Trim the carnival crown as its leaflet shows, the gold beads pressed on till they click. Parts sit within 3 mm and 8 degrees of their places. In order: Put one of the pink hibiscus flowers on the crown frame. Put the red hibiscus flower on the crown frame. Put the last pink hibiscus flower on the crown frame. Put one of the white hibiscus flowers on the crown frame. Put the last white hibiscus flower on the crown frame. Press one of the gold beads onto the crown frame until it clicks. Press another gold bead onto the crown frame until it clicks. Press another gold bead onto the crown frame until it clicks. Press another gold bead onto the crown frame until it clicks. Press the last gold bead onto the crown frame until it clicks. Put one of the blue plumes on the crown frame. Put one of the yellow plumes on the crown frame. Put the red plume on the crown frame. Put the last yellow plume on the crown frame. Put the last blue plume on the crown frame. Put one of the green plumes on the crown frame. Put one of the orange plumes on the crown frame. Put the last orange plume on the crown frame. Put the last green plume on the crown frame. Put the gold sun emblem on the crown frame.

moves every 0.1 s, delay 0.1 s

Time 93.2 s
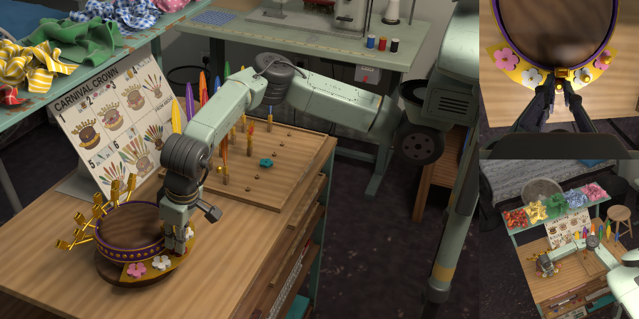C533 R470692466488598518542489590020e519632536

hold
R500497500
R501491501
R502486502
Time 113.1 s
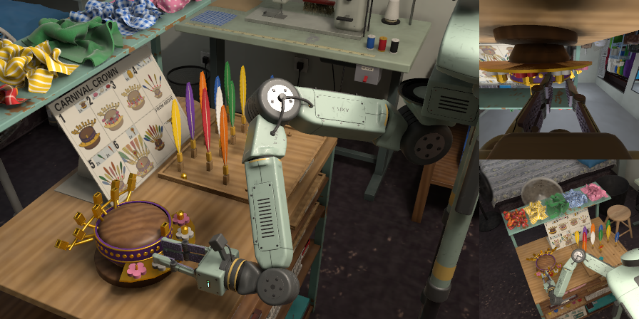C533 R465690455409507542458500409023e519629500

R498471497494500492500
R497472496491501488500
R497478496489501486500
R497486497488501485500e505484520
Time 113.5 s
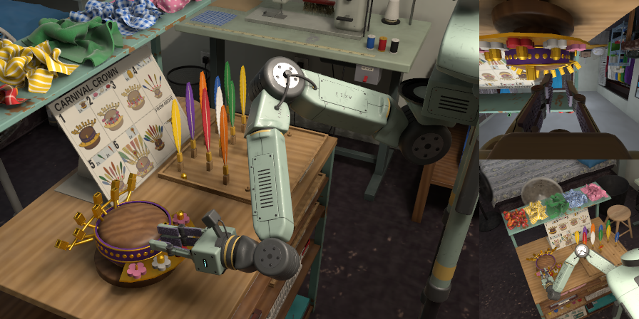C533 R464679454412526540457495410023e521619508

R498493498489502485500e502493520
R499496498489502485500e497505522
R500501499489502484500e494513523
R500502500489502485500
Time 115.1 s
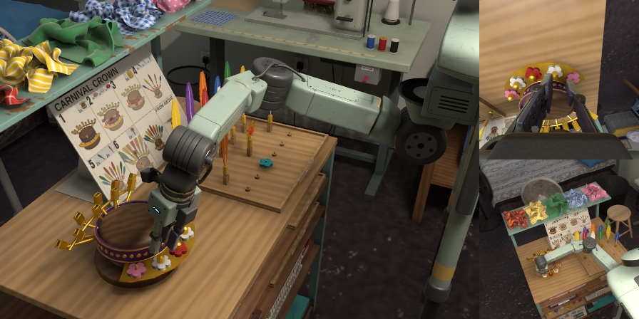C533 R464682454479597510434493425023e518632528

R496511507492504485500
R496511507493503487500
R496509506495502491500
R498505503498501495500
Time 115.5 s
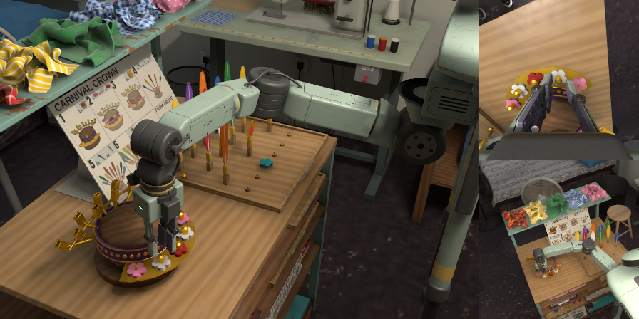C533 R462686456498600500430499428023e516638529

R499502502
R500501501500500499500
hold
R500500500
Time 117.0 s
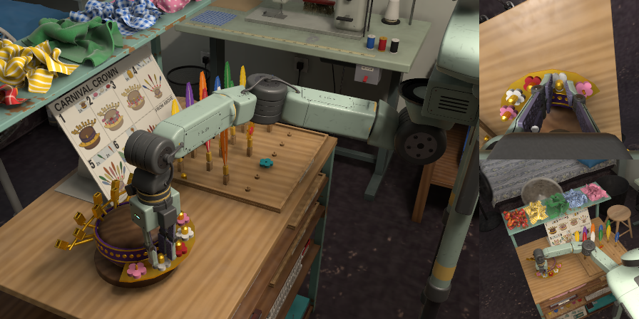C533 R462692457500600500429500429023e516641529

hold
hold
hold
hold
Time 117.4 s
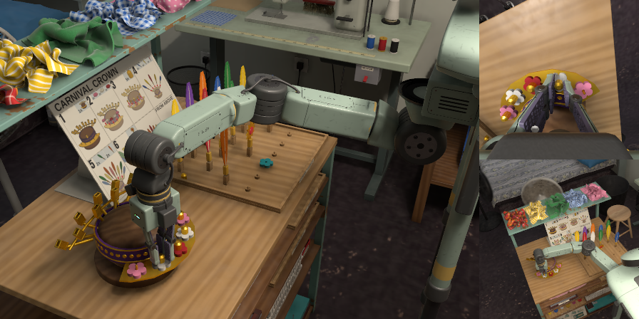C533 R462692457500600500429500429014e516641529

hold
hold
R500502500
R500505500
R500507500
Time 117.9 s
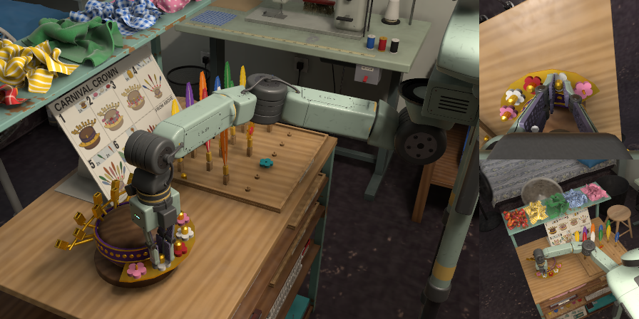C533 R462692457500600500429500429014e516641529

R500508500
hold
hold
R500504500
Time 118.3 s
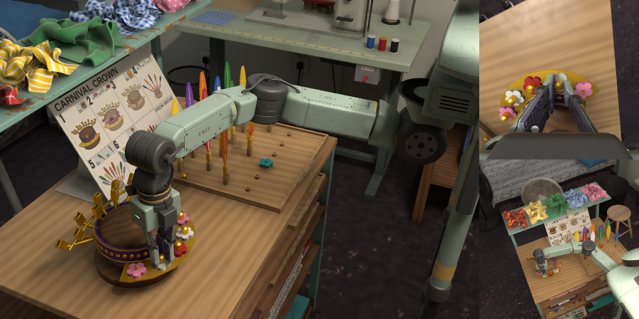C533 R462692457500600500429500429014e516641529

R500501500
R500500500
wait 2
R500503500
R500505500
R500506500
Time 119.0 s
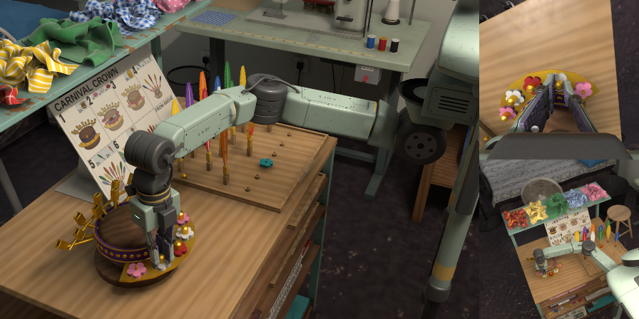C533 R462692457500600500429500429014e516641529

R500508500
R500510500
R500511500
hold
R501509500
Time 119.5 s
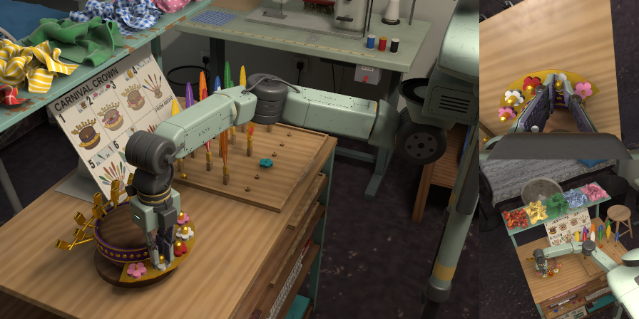C533 R462692457499600500429499429014e516641529

R501504500
R501499500
R501498500
hold
hold
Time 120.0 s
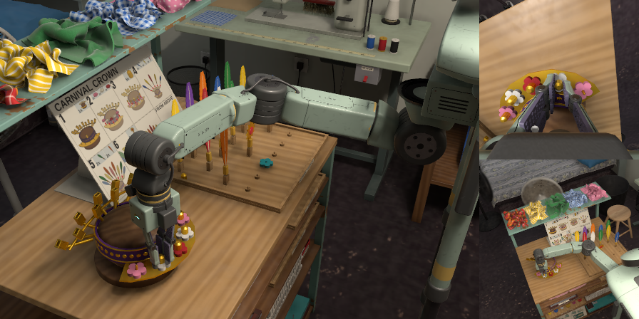C533 R462692457500600500429500429014e516641529

R501498500500500500510
R501498500500500500509
hold
hold
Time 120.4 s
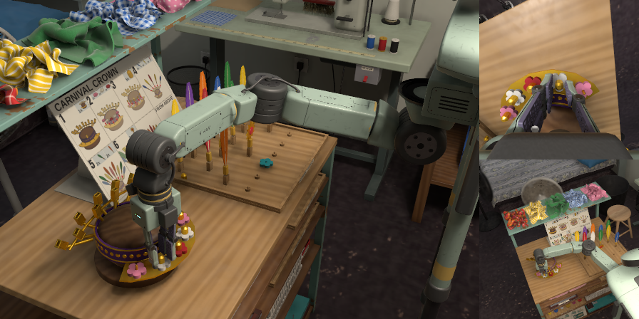C533 R462692457499600500429499429023e516640529

R500497500
R500490500
R503484501
R508480503
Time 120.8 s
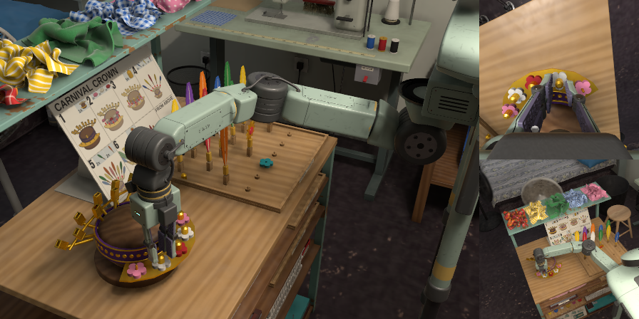C533 R462688457500600500429500429023e516639529

R514478509500501500500
R520475517500502499500
R524476528
R527481538500502499500
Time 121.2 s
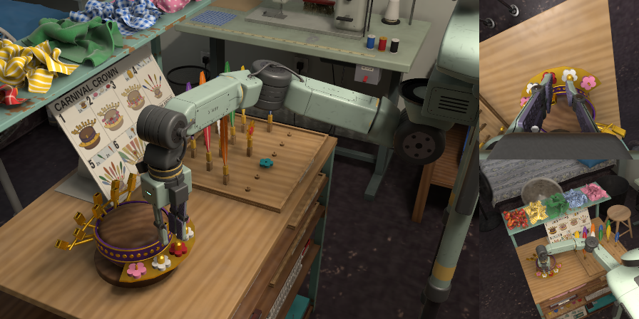C533 R470679463500600500428499431023e519633538

R527487547500503499500
R526491551e521499550
R525494553501502499500e524501549
R524496553501502499500e527502547
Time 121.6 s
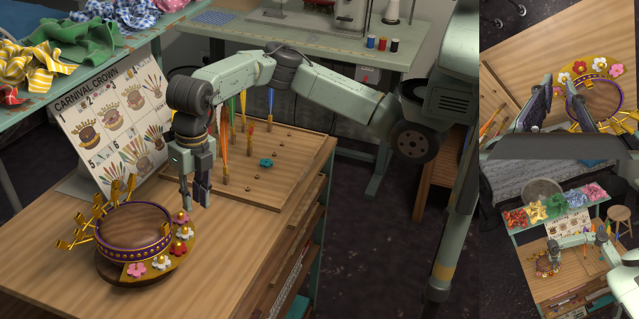C533 R481674484499600500426499433023e528632559

R523496553500503499500e534491545
R523495555500504499500e540485544
R522495552500504499500
R520496548500504499500
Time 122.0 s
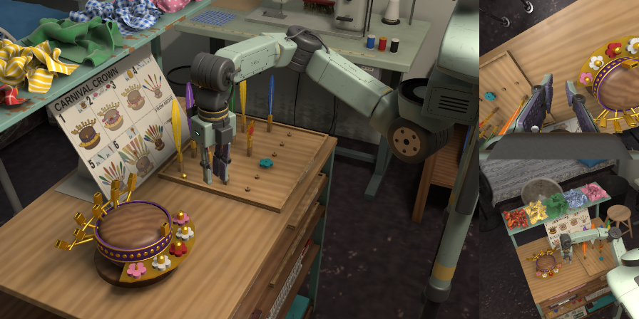C533 R490672506499600500422499437023e543628577

R516497539501503499500
R512498528501503499500
R507499516
hold
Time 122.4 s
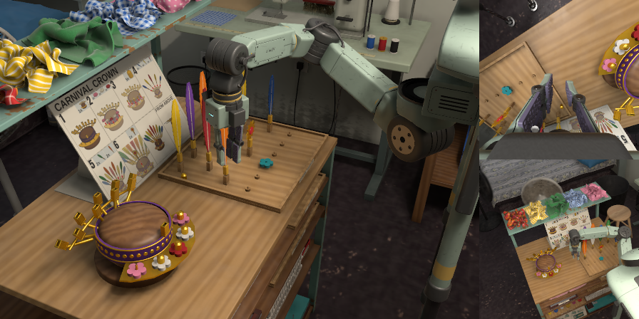C533 R496671518500600500420500440023e553628586

R500500502500500500500
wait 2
B501501500
B502506500
B505512500
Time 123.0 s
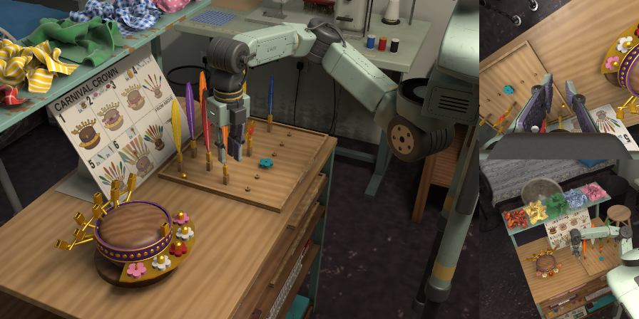C533 R496671518500600500420500440023e553628585

B507518500
B510524500
B512530500
R500500499 B514534500
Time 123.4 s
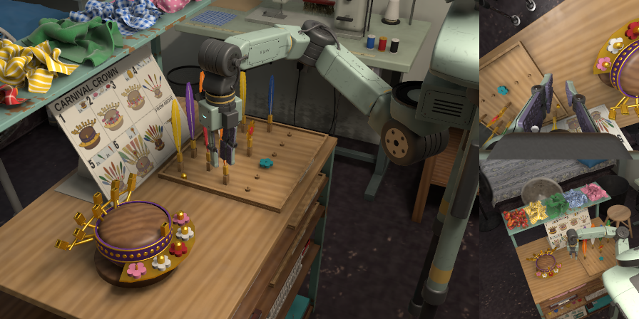C533 R489671512500600500420500440023e545628579

B516538500
B517540500
B518542499
B518543499
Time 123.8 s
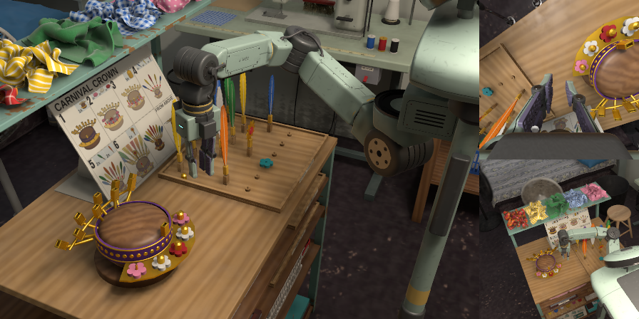C533 R476671501500600500420500440023e532628567

B517543500
B517542500
B516539500
B516537500
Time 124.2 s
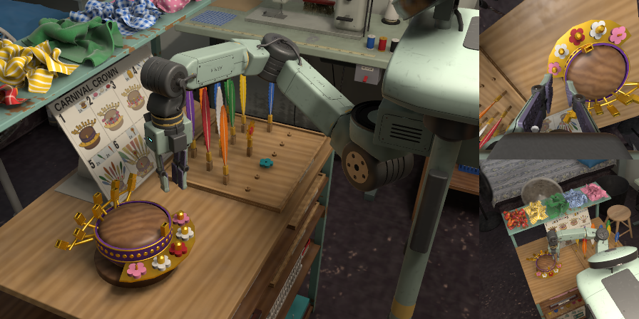C533 R462671488500600500420500440023e518628554

B514534500
B512529500
B509523500
B507516500
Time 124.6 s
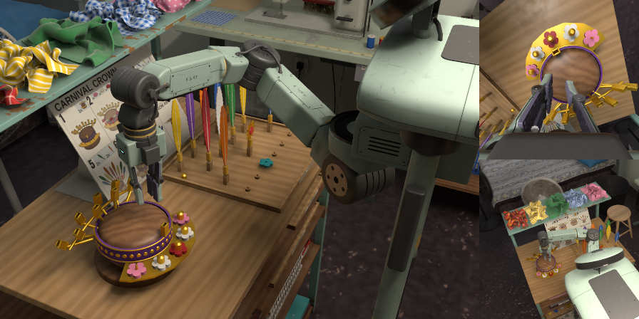C533 R452671478500600500420500440023e508628545

B504510500
B502504500
hold
hold
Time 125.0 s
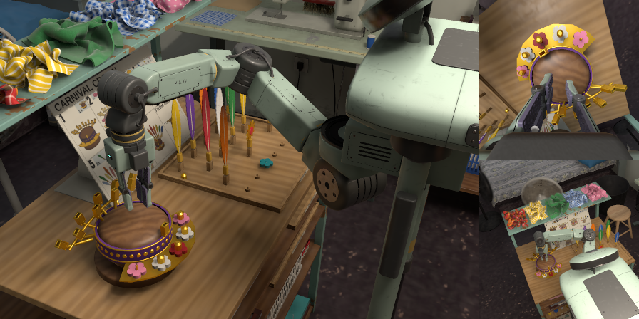C533 R449671475500600500420500440023e506628543

hold
hold
R503503509502501501500
R506507521503501502500
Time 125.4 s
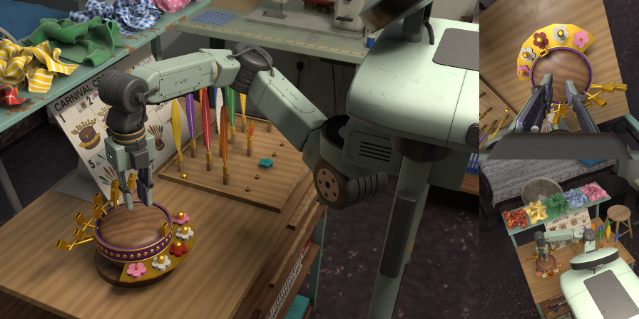C533 R449671476500600500420500440023e507628544

R509510534505502503500
R511513542507502504500
R513516549508503504500
R514518551508503504500e538508520
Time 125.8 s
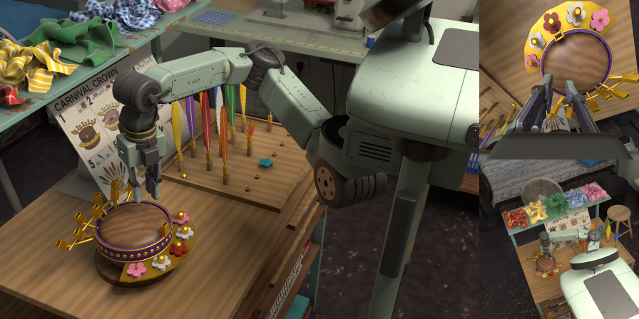C533 R453676491495599509418501442023e520629551

R514520553509503505500e540510519
R515521553509503506500e542511517
R514520552510503506500
R514522552510503505500
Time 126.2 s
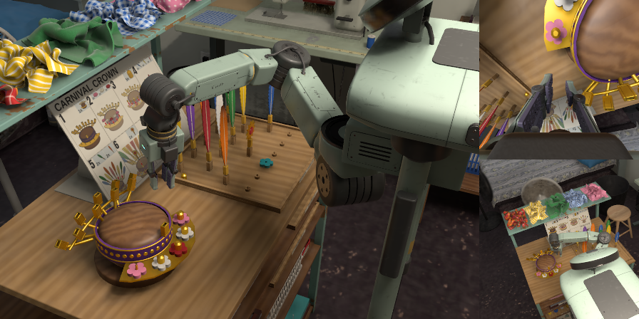C533 R459684512488597521416501446023e537634559

R514522551509503505500
R514521550509503506500
R513519547509502506500
R511518542509502505500
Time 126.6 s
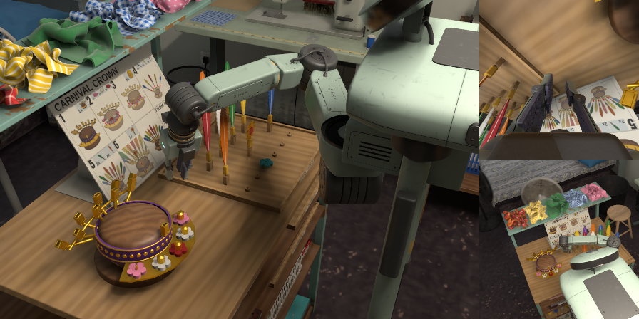C533 R464693534481592534413501450023e554638562

R508514533507502504500
R506509523505502503500
R503504512
R501502504501500501500
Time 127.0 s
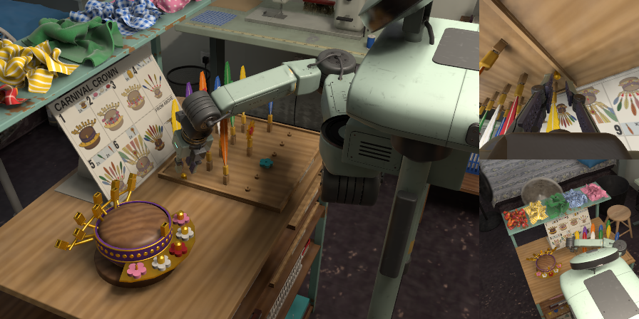C533 R468699546477588542412500452023e562640562

hold
hold
R500500500
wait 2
R497508504
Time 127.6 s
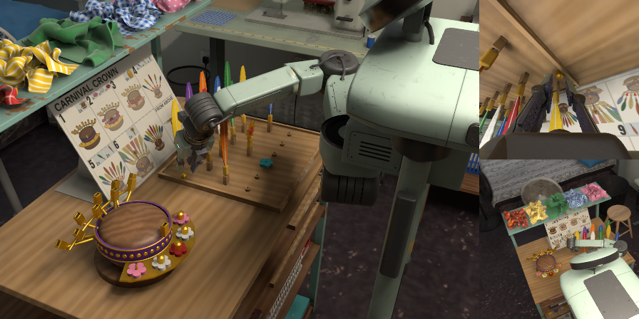C533 R468699547477587542412500452023e562640562

R495516508
R494519510
R495516508
R497509505
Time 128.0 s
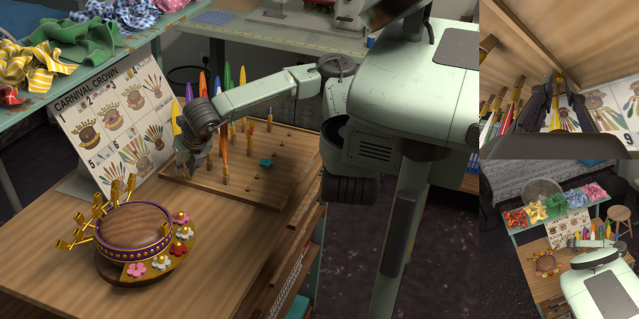C533 R466705550477588542412500452023e561644563

hold
hold
R501500500
hold
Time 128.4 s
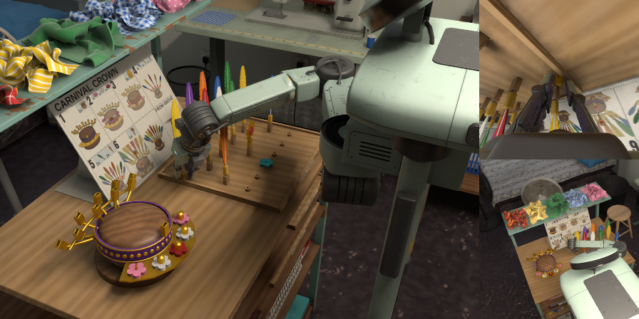C533 R465706551477587542412500452023e561644563

hold
R500500500500500500487
hold
hold
hold
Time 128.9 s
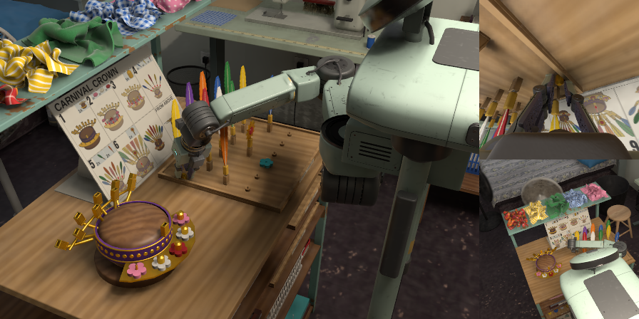C533 R465706551477587542412500452016e561644563

hold
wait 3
R500496500
R500489499
R499482495
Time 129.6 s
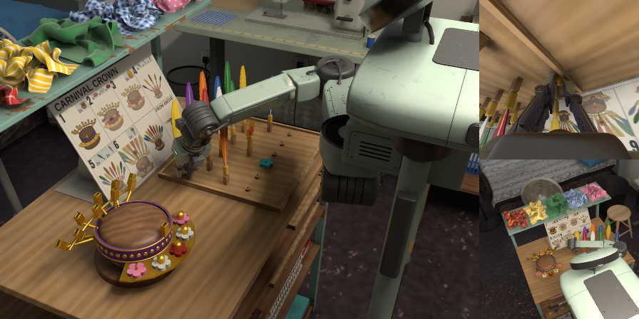C533 R465705551477587542412500452015e561643562

R498477489500501500500
R496474478500502500500
R495472465499503500500
R493473456499503500500
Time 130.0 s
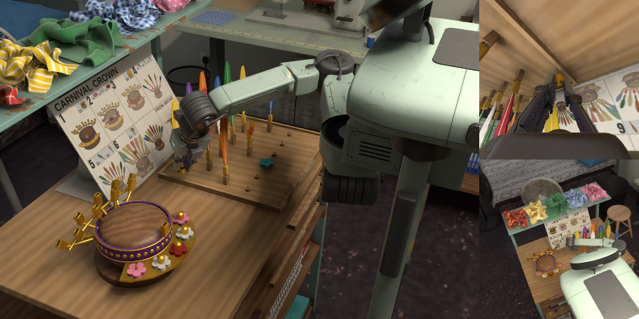C533 R464695544477588543411499454015e556637562

R492475452499504500500
R492478449499504499500
R492481448498505499500
R492483448498505500500
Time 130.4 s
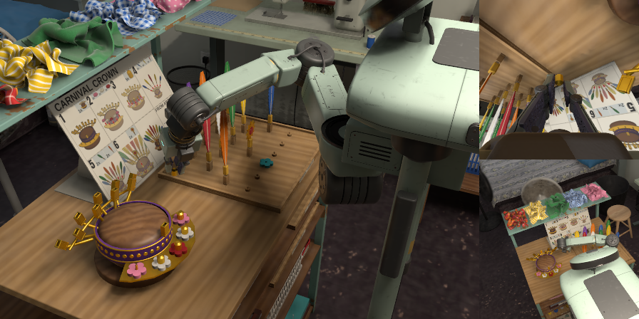C533 R461685524480588543409499458015e538630558

R491484446498506500500
R491485447499507500500
R491485446498507500500
R492487446498507500500e453488469
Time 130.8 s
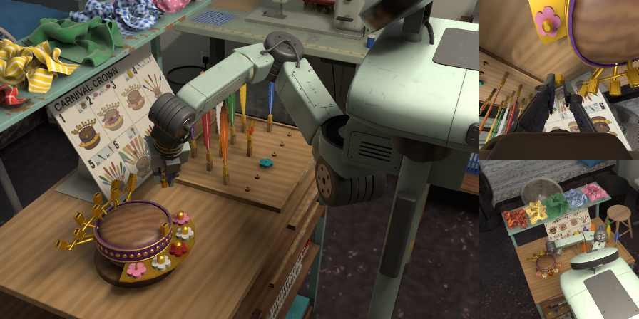C533 R458678501483589543406498467015e518623548

R492488446498507500500e455489466
R491491446499507500500e456489461
R491494444500507500500e456490456
R491501444501507500500
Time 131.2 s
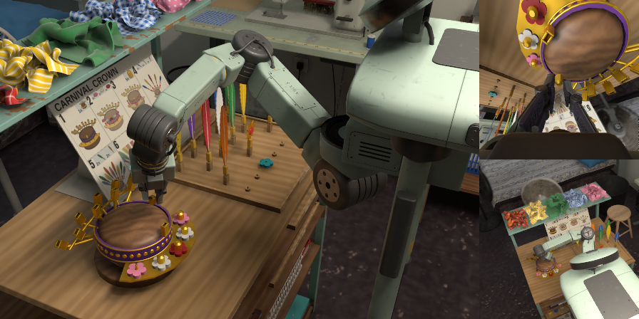C533 R454674479488590543403498477015e499618531

R491508447502507499500
R492516450502507499500
R493523457502506500500
R495525470501504500500
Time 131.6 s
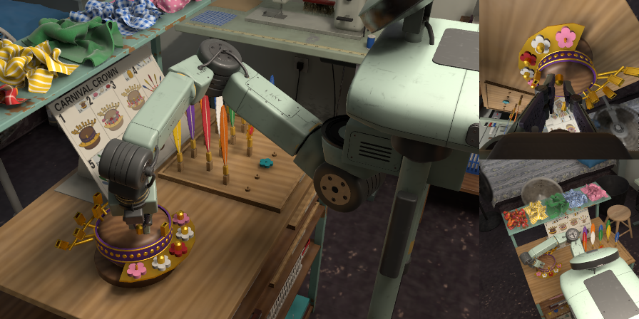C533 R451678457494588547401500487015e484618511

R497523484501502500500
R499517493500501500500
hold
R500502500
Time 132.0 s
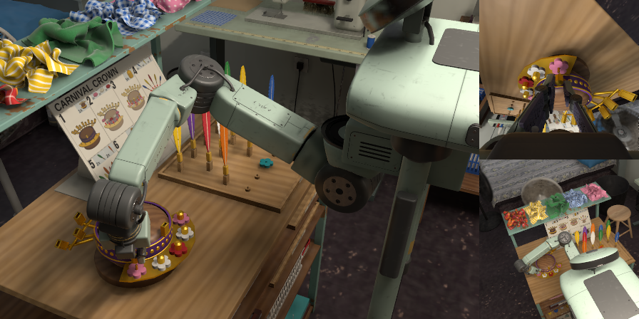C533 R450686451496587548400500491015e480622506

hold
hold
hold
R500501500501500500500
R501502500502500500500
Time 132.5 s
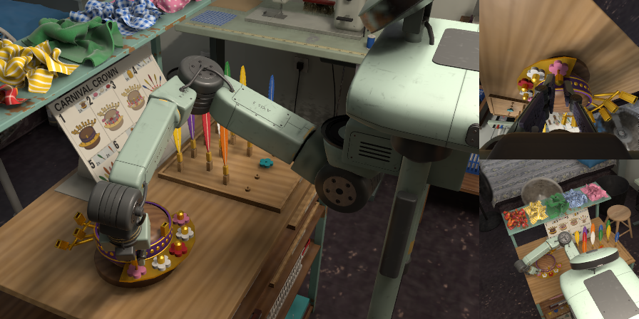C533 R450687451495588548400500491015e480622507

R501503500503500500500
R500504500
R500505500
R500505500
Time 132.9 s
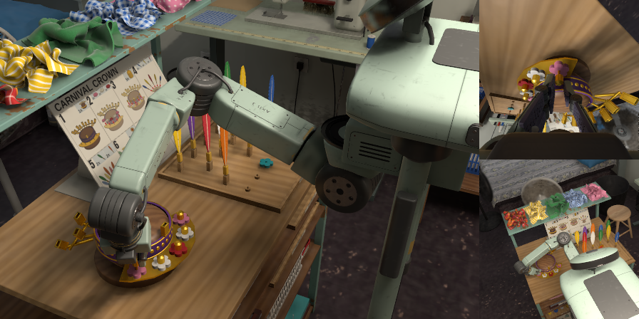C533 R450688451495586551400500491015e479622505

R500505500
R500505500
R500504500
Re498505501
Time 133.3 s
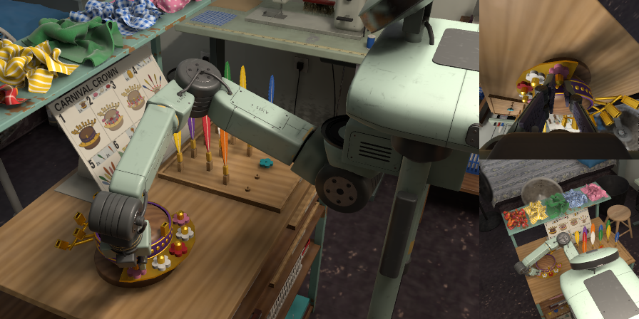C533 R450690451496586551400500491015e479623505

hold
hold
hold
R500500500500500500510
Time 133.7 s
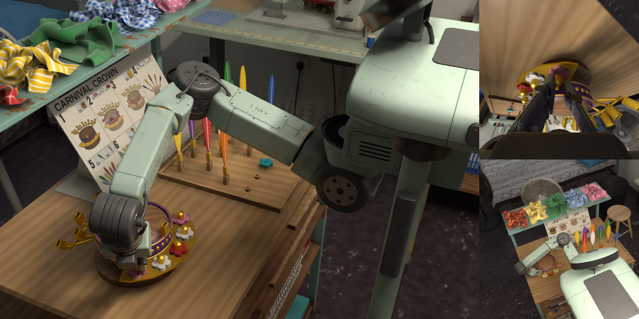C533 R450690451495586551400500491015e478624505

R500500500500500500508
hold
hold
hold
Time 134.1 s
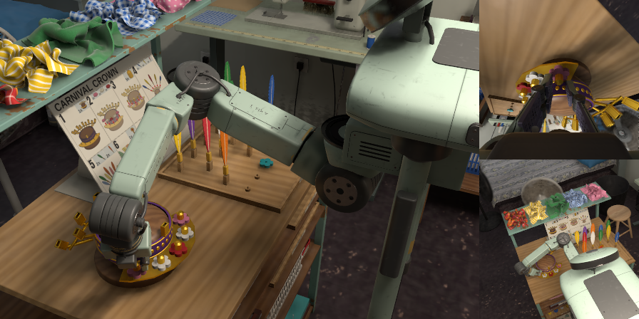C533 R450690451495586551400500491023e478624505

hold
R500500500498500500500
R500500500496500500500
R500499501492500499500
R500499501489500499500
